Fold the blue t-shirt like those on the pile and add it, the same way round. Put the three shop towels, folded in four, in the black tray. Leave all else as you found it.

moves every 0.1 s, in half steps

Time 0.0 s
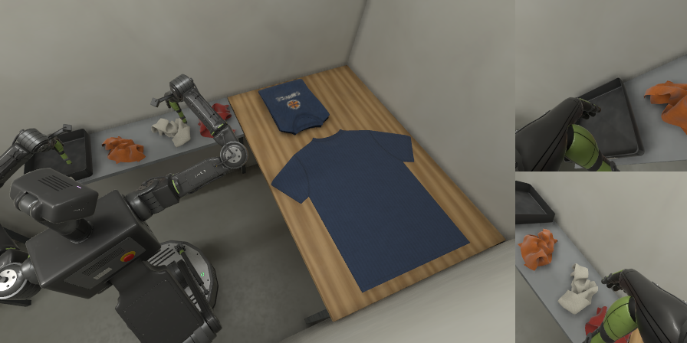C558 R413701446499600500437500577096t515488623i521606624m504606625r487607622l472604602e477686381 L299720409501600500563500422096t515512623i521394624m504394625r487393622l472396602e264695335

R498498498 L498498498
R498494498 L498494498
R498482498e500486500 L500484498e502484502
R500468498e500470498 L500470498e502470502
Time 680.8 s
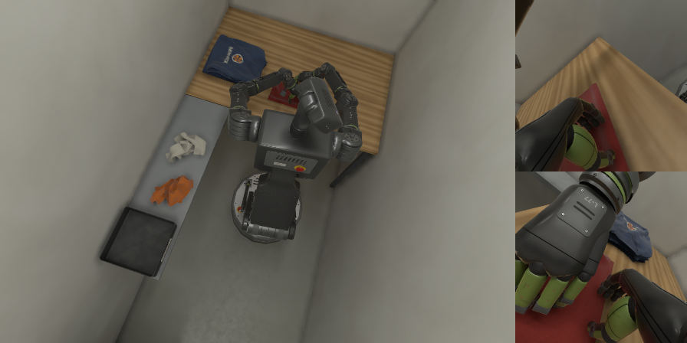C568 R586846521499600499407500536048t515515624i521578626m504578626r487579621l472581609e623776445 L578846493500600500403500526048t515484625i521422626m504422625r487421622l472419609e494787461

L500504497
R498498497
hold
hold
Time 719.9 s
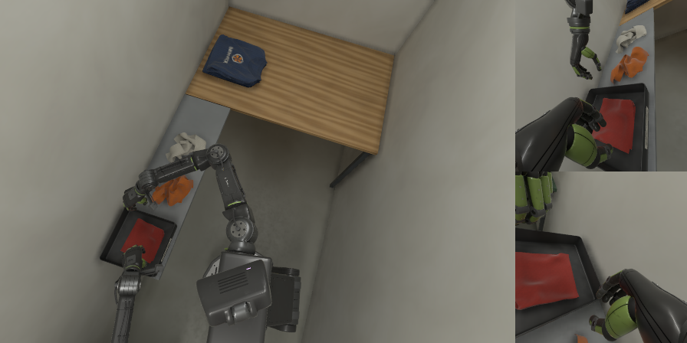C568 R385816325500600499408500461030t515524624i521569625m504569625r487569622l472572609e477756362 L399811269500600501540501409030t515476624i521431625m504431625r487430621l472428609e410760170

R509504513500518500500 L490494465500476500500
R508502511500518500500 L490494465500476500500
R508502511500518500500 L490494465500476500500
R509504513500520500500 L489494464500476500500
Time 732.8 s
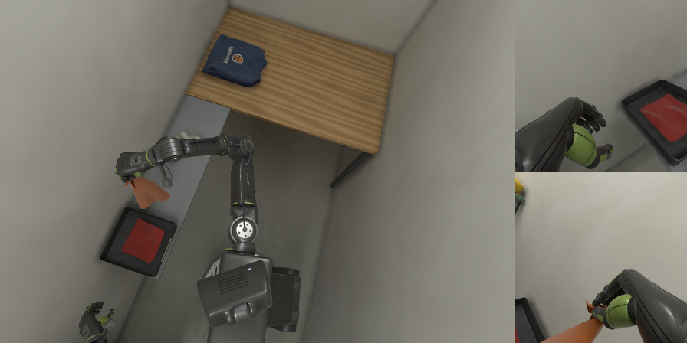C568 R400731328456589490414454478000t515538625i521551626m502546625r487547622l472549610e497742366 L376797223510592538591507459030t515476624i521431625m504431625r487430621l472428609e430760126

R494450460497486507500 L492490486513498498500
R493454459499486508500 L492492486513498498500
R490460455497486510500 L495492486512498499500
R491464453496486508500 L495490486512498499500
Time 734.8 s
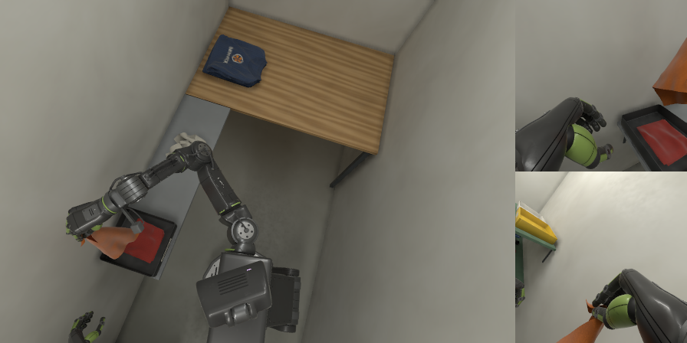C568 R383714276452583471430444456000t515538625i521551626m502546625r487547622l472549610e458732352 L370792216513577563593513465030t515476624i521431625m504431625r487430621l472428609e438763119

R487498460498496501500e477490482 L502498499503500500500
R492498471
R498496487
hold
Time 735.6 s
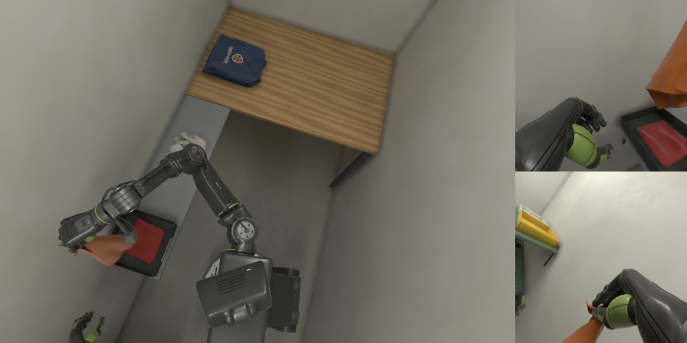C568 R380714269452582470431443455000t515538625i521551626m502546625r487547622l472549610e454730349 L370792215513576564593514465030t515476624i521431625m504431625r487430621l472428609e438763119

R504498502
L502498503
R504498502
hold
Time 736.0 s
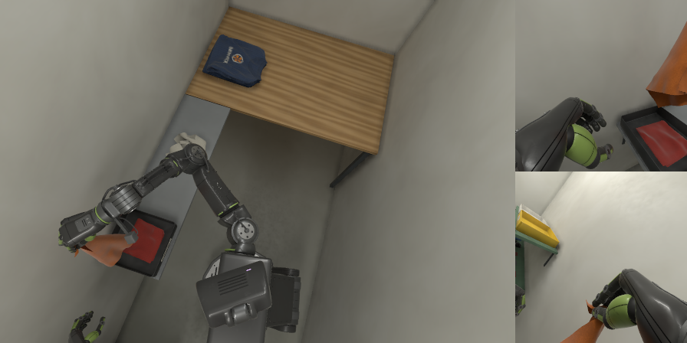C568 R380714270452582470431443455000t515538625i521551626m502546625r487547622l472549610e455731349 L370792216513576564593514465030t515476624i521431625m504431625r487430621l472428609e438763119

hold
hold
hold
R503498500
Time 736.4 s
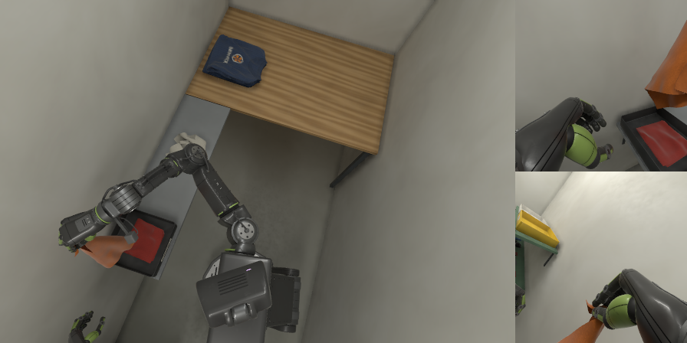C568 R380714270452582470431443455000t515538625i521551626m502546625r487547622l472549610e455731349 L370792216513576564593514465030t515476624i521431625m504431625r487430621l472428609e438763119

hold
hold
hold
hold
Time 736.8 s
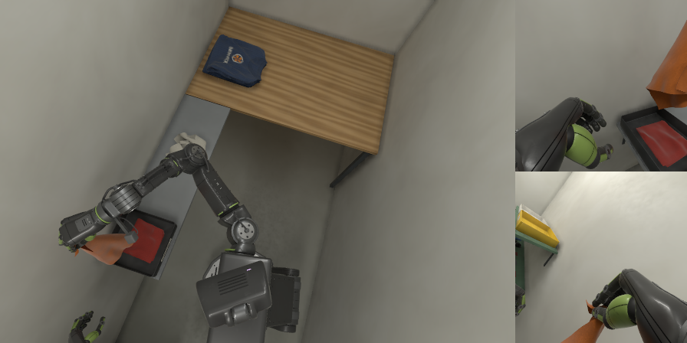C568 R380714270452582470431443455000t515538625i521551626m502546625r487547622l472549610e455731349 L370792216513576564593514465030t515476624i521431625m504431625r487430621l472428609e438763119

hold
hold
hold
hold
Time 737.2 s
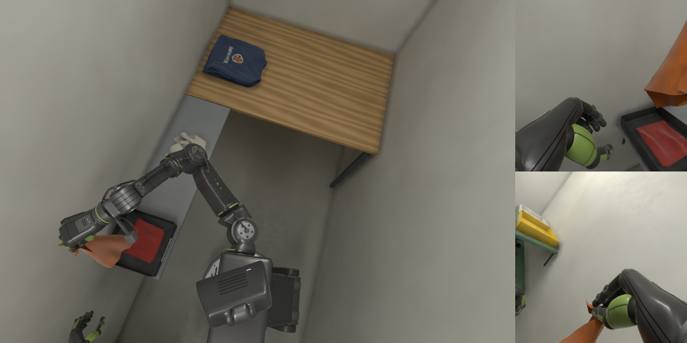C568 R380714270452582470431443455000t515538625i521551626m502546625r487547622l472549610e455731349 L370792216513576564593514465030t515476624i521431625m504431625r487430621l472428609e438763119

hold
hold
hold
hold
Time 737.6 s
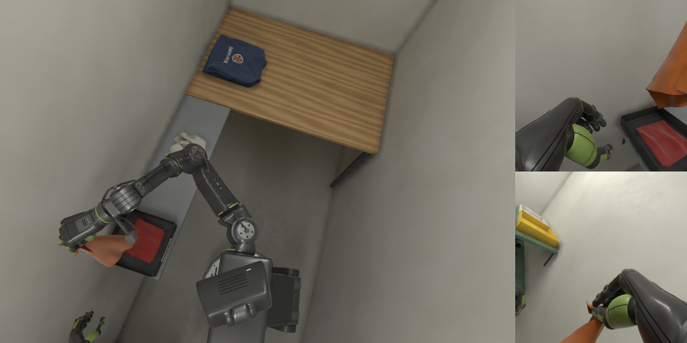C568 R380714270452582470431443455000t515538625i521551626m502546625r487547622l472549610e455731349 L370792216513576564593514465030t515476624i521431625m504431625r487430621l472428609e438763119

B500498496
B501493488
B502486477
L503496508500500500500 B502479466
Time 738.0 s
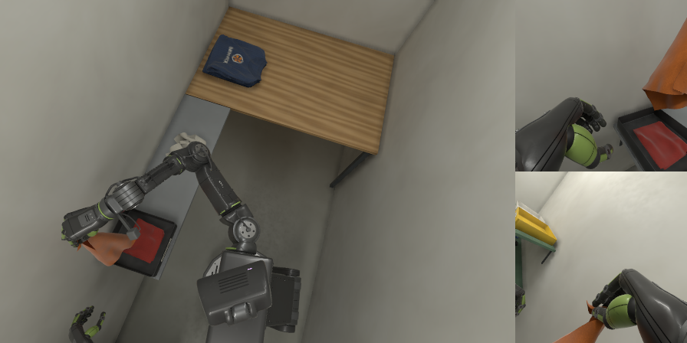C568 R381714273451582471430443457000t515538625i521551626m502546625r487547622l472549610e459731354 L370792220514576564592514463030t515476624i521431625m504431625r487430621l472428609e434763125

B502474456
B503469448
B503464440
B503460433
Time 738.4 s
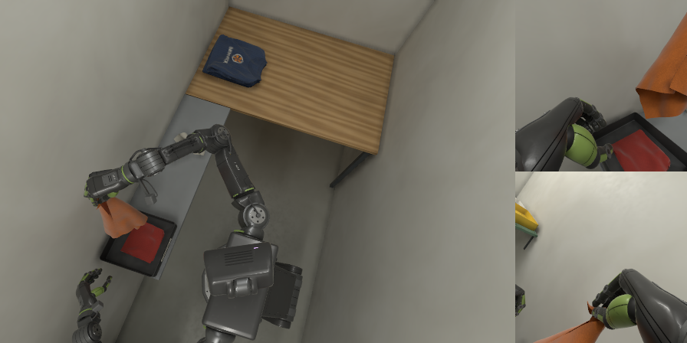C568 R391714308447582479424443469000t515538625i521551626m502546625r487547622l472549610e479731373 L371792257525575561585514449030t515476624i521431625m504431625r487430621l472428609e419763150

B502457428
B502454424
B503453421
B503452419
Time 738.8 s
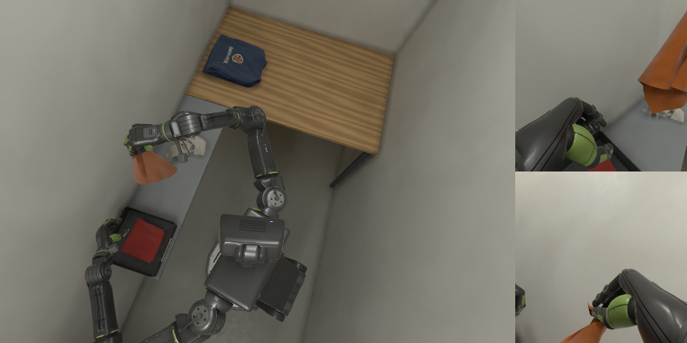C568 R413714351444582492419443487000t515538625i521551626m502546625r487547622l472549610e513731394 L382792306538576554571514431030t515476624i521431625m504431625r487430621l472428609e405763190

B503452420
B502453422
B502455424
B503457428
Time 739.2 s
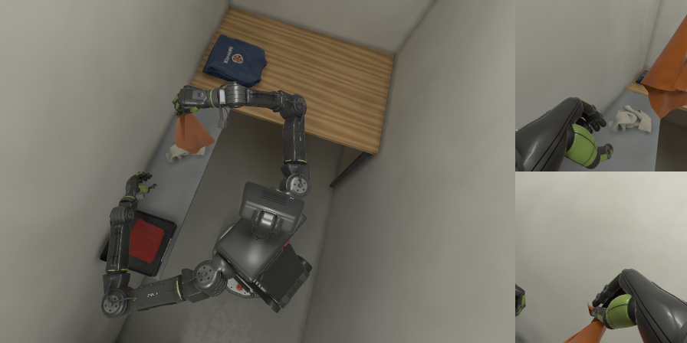C568 R446714390443582505418443506000t515538625i521551626m502546625r487547622l472549610e554731408 L405792353549576543553513416030t515476624i521431625m504431625r487430621l472428609e400763235

B503461434
B502465442
B502470450
B502475459
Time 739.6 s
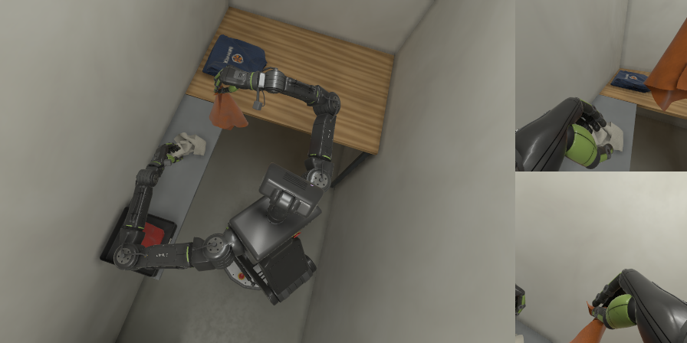C568 R477714414445582515421443521000t515538625i521551626m503546625r487547622l472549610e586731412 L431792384556576533537513408030t515476624i521431625m504431625r487430621l472428609e404763269

B502481468
B502488478
B501494489
B503497494
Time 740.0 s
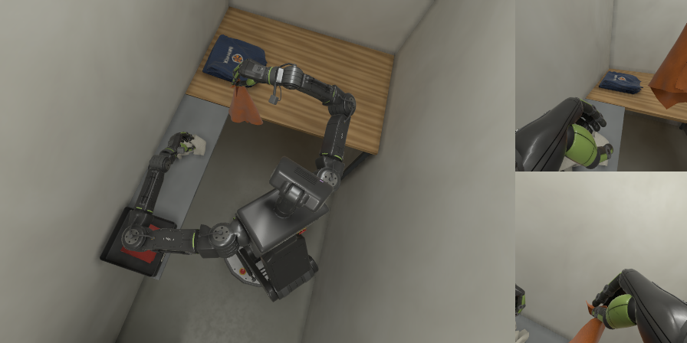C568 R490714421446582519422443527000t515539625i521551626m503546625r487547622l472549610e598731411 L442792395558576529530513406030t515476624i521431625m504431625r487430621l472428609e407763282

B509497489
B517494477
R504502509500500500500 B526489464
B534485453
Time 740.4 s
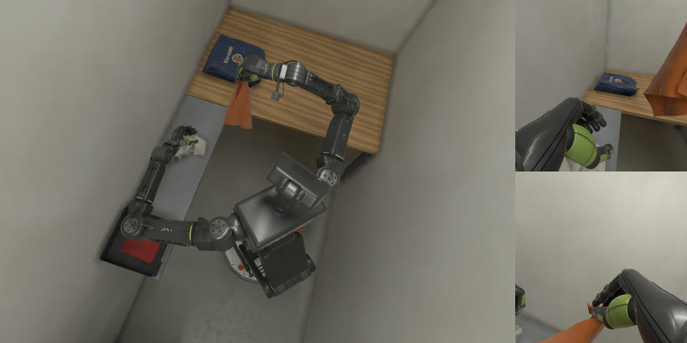C568 R496713429448582523424443531000t515539625i521551626m503546625r487547622l472549610e604731414 L446792407560575526524514404030t515476624i521431625m504431625r487430621l472428609e405763298

B541482444
R503500505 B546480437
B550478431
B553476427
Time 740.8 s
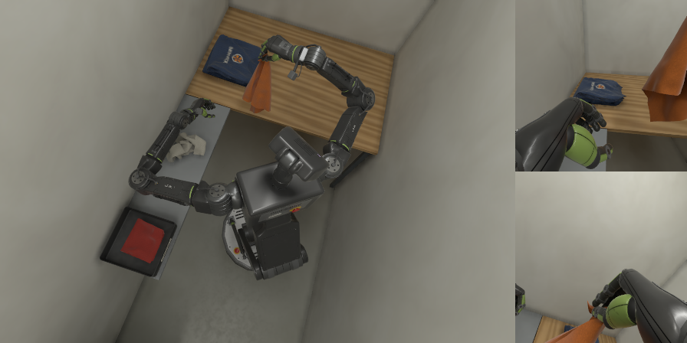C568 R519714457453582532431443545000t515539625i521551626m503546625r487547622l472549610e622731421 L466792444564575514506514401030t515476624i521431625m504431625r487430621l472428609e405763343

B554475425
B554476425
B552476427
B549477431
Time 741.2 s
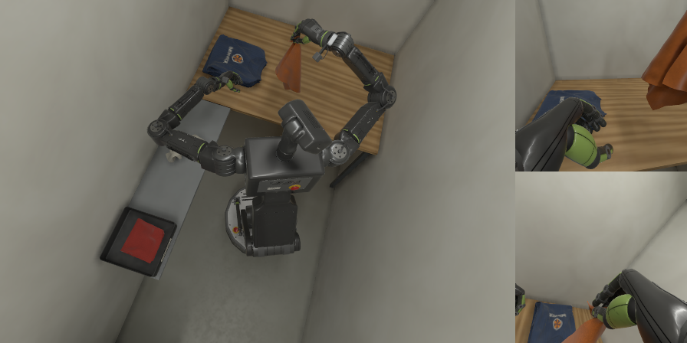C568 R553714483461582542443443559000t515539625i521551626m503546625r487547622l472549610e645731424 L498792482566576499484513402030t515476624i521431625m504431625r487430621l472428609e416763397

B545480437
B540483445
B533486455
B525489465
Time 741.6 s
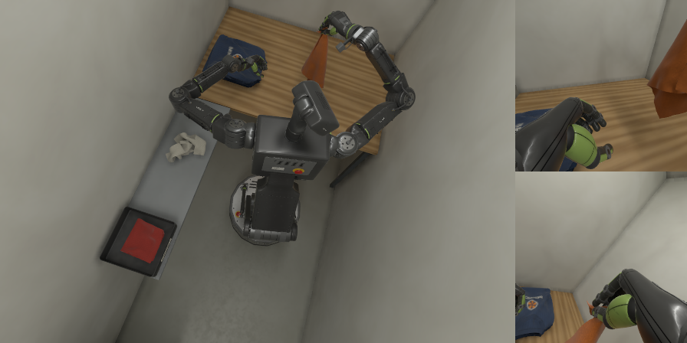C568 R579714495468582547452443567000t515539625i522551626m503546625r487547622l472549610e663731423 L525792503565576489469513406030t515476624i521431625m504431625r487430621l472428609e432763434

B517493476
B509497489
hold
hold
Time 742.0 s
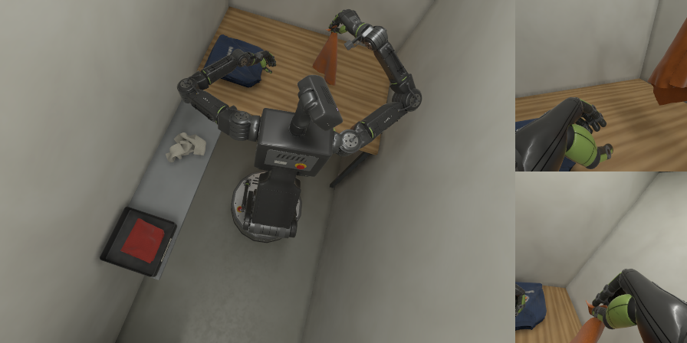C568 R590714499470582549457443570000t515539625i522551626m503546625r487547622l472549610e668731422 L536792510564576486463513408030t515476624i521431625m504431625r487430621l472428609e437763444

hold
hold
hold
hold
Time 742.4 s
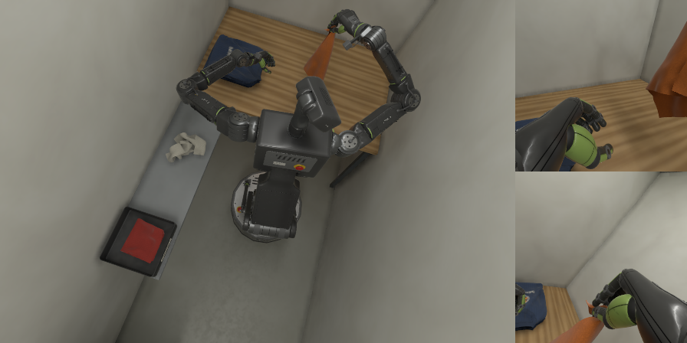C568 R589714499471582549456443570000t515539625i522551626m503546625r487547622l472549610e667731423 L535792510564576486463514408030t515476624i521431625m504431625r487430621l472428609e438763444

hold
hold
hold
hold
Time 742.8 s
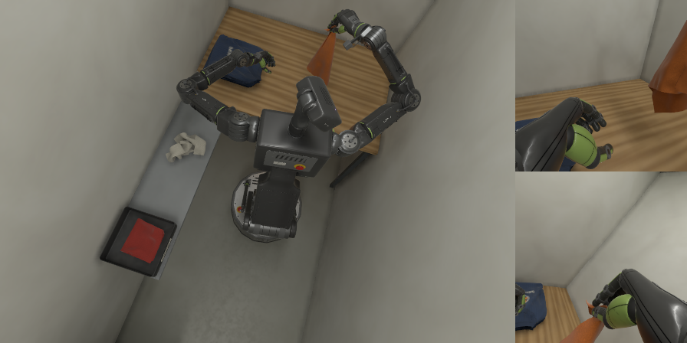C568 R589714498471582549456443570000t515539625i522551626m503546625r487547622l472549610e667731423 L535792510564576486463514408030t515476624i521431625m504431625r487430621l472428609e438763444

hold
hold
hold
hold
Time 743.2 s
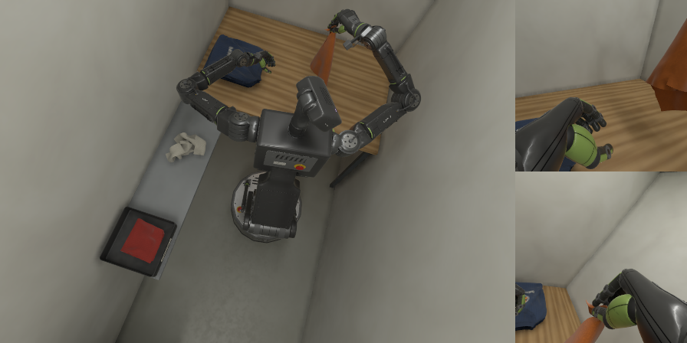C568 R589714499471582549456443570000t515539625i522551626m503546625r487547622l472549610e667731423 L535792510564576486463514408030t515476624i521431625m504431625r487430621l472428609e438763444

hold
hold
hold
hold
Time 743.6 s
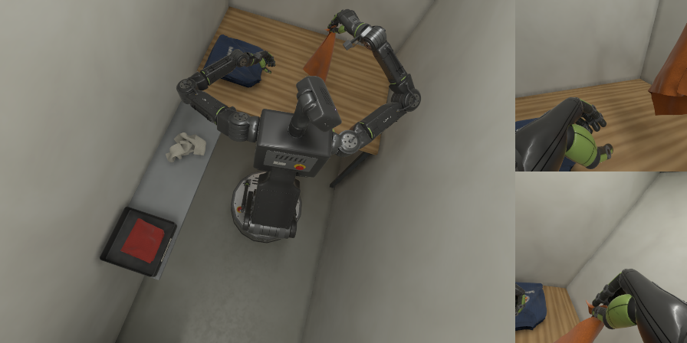C568 R589714499471582549456443570000t515539625i522551626m503546625r487547622l472549610e667731423 L535792510564576486463514408030t515476624i521431625m504431625r487430621l472428609e438763444

hold
hold
hold
hold
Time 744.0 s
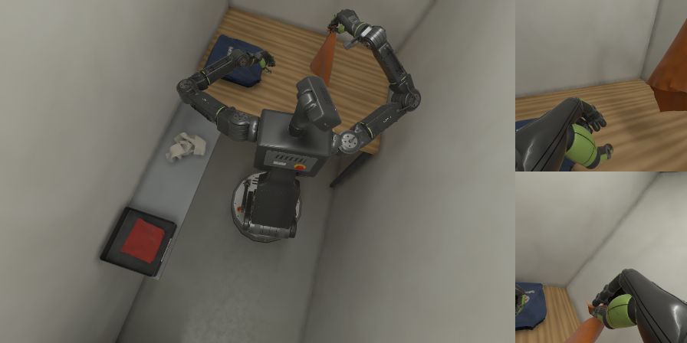C568 R589714499471582549456443570000t515539625i522551626m503546625r487547622l472549610e667731423 L535792510564576486463514408030t515476624i521431625m504431625r487430621l472428609e438763444

hold
hold
hold
hold
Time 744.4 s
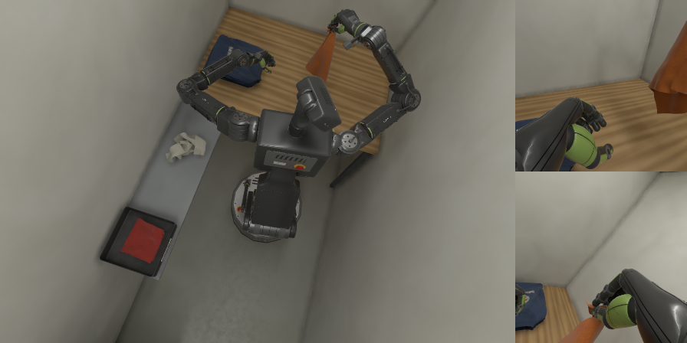C568 R589714499471582549456443570000t515539625i522551626m503546625r487547622l472549610e667731423 L535792510564576486463514408030t515476624i521431625m504431625r487430621l472428609e438763444

hold
hold
hold
hold
